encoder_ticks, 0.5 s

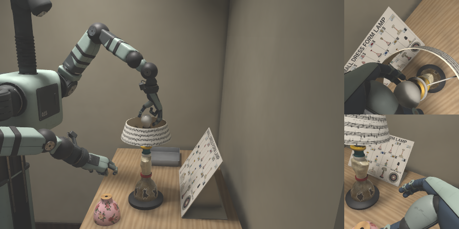R joints 90 73 72 136 25 18 -41, 397 -122 976, -11 59 -80, 99 17 -1, 70, tips 13 -2 105, 20 81 106, 6 81 106, -8 34 56. L joints 146 1 21 92 24 -48 11, 500 114 1109, -49 -11 -86, -84 -19 51, 57, tips 13 -5 104, 20 -74 105, 5 -74 105, -8 -34 55. Torso joints 787. Base. Camera 779 -995 1457, -15 95 -27, 99 16 3
3069,2880,2862,3595,2330,2258,1583,70,13,-2,105,20,81,106,6,81,106,-8,34,56,3714,2057,2291,3098,2316,1506,2170,57,13,-5,104,20,-74,105,5,-74,105,-8,-34,55,787,0,0,2048

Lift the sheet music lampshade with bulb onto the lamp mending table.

3069,2880,2862,3595,2330,2258,1583,70,13,-1,105,20,80,106,6,81,106,-9,34,56,3712,2012,2209,3070,2065,1465,1609,57,14,-5,104,20,-75,105,5,-75,105,-8,-34,55,787,0,0,2048
